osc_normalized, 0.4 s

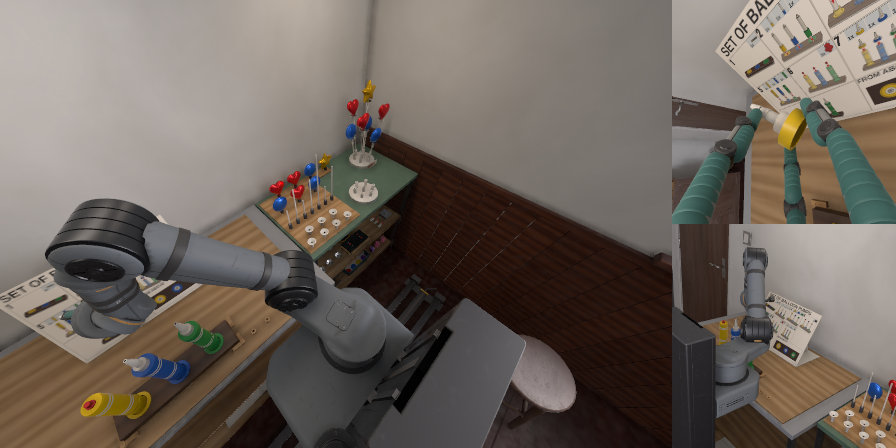R 583 456 231, 65 50 -56, 47 -86 -23, 57. Base. Camera -5 115 848, 45 -44 -78, -70 -71 0

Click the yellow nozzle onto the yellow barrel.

[-0.382, 0.343, 0.144, 0.274, -0.498, -0.511, 0.24, 0.000, 0.000, 0.000]
